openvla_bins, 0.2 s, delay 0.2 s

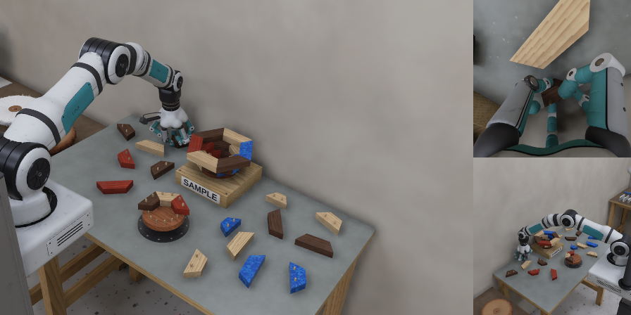R -220 -56 1834, -2 76 65, 49 -55 67, 54, tips 0 -10 147, 26 -8 108, 27 39 150, -28 38 149, -25 -9 108. Base. Camera 1048, 8 -81 -58

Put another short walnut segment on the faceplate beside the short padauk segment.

128 125 125 128 128 128 63 128 128 128 128 128 128 128 128 128 128 128 128 128 128 128 128 128 128
